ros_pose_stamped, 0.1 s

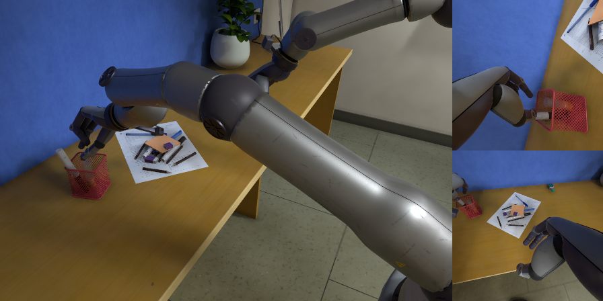R 585 93 180, -27 46 -84, 94 -5 -34, 45, tips 16 21 136, 25 82 138, 5 82 138, -15 83 134. L 765 463 123, 24 56 -79, -97 8 -23, 8, tips 16 -30 136, 24 -73 138, 5 -36 98, -11 -31 88. Camera -34 653 611, 66 -52 -54, -61 -80 3
right_pose: {position: {x: 0.5852, y: 0.0929, z: 0.1801}, orientation: {x: -0.724, y: -0.629, z: -0.051, w: 0.277}}
right_gripper: {position: 0.0447}
right_thumb: {thumb_x: 0.0164, thumb_y: 0.0208, thumb_z: 0.1365}
right_index: {index_x: 0.0252, index_y: 0.0817, index_z: 0.1383}
right_middle: {middle_x: 0.0055, middle_y: 0.0822, middle_z: 0.1380}
right_ring: {ring_x: -0.0146, ring_y: 0.0827, ring_z: 0.1342}
left_pose: {position: {x: 0.7654, y: 0.4634, z: 0.1233}, orientation: {x: -0.666, y: 0.674, z: 0.122, w: 0.296}}
left_gripper: {position: 0.0080}
left_thumb: {thumb_x: 0.0162, thumb_y: -0.0299, thumb_z: 0.1362}
left_index: {index_x: 0.0244, index_y: -0.0725, index_z: 0.1380}
left_middle: {middle_x: 0.0055, middle_y: -0.0362, middle_z: 0.0984}
left_ring: {ring_x: -0.0109, ring_y: -0.0306, ring_z: 0.0879}

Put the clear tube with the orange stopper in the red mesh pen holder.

right_pose: {position: {x: 0.5851, y: 0.0929, z: 0.1802}, orientation: {x: -0.725, y: -0.629, z: -0.051, w: 0.276}}
right_gripper: {position: 0.0450}
right_thumb: {thumb_x: 0.0162, thumb_y: 0.0199, thumb_z: 0.1370}
right_index: {index_x: 0.0251, index_y: 0.0816, index_z: 0.1383}
right_middle: {middle_x: 0.0055, middle_y: 0.0824, middle_z: 0.1381}
right_ring: {ring_x: -0.0149, ring_y: 0.0828, ring_z: 0.1343}
left_pose: {position: {x: 0.7528, y: 0.4537, z: 0.1633}, orientation: {x: -0.669, y: 0.674, z: 0.121, w: 0.289}}
left_gripper: {position: 0.0083}
left_thumb: {thumb_x: 0.0160, thumb_y: -0.0297, thumb_z: 0.1362}
left_index: {index_x: 0.0243, index_y: -0.0725, index_z: 0.1380}
left_middle: {middle_x: 0.0055, middle_y: -0.0363, middle_z: 0.0983}
left_ring: {ring_x: -0.0108, ring_y: -0.0304, ring_z: 0.0875}
